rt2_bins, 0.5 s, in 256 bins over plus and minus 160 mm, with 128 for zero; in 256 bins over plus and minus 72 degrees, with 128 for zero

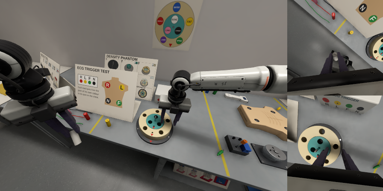R 449 -133 67, 0 1 -100, -20 -98 -1, 56. L 330 260 187, 0 0 -100, 53 -85 0, 20. Base. Head 0 41. Camera 154 0 513, 75 0 -66, 0 -100 0

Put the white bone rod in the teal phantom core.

0 127 128 145 128 128 128 143 135 113 127 129 124 124 238 128 128 128 128 128
